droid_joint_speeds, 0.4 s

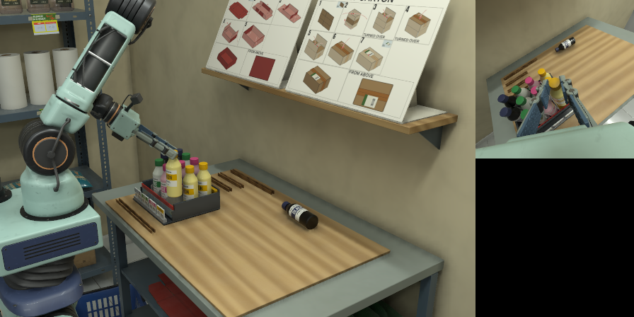R joints 7 36 71 138 88 -84 -31, 410 168 228, 72 -32 -62, -41 -91 -1, 26. Torso joints 437. Base. Camera -231 -1136 726, 53 78 -34, 83 -56 -1

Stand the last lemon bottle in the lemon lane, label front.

[-0.25, 0.27, -0.32, -0.02, -0.25, -0.08, 0.23, 1.00, 0.000, 0.000, 0.000, 0.000]
